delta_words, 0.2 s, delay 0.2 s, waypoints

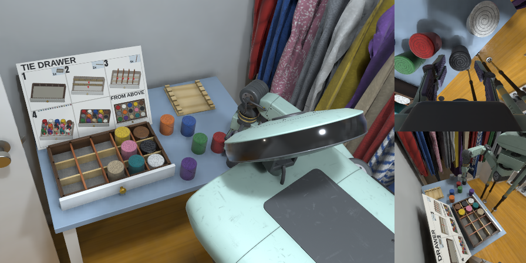R 261 964 874, 0 100 0, 89 0 -46, 62. Base. Camera 1056, 9 72 69, 99 -12 0

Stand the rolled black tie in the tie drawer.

R left 1 down 13 tipaway 0 B501500500
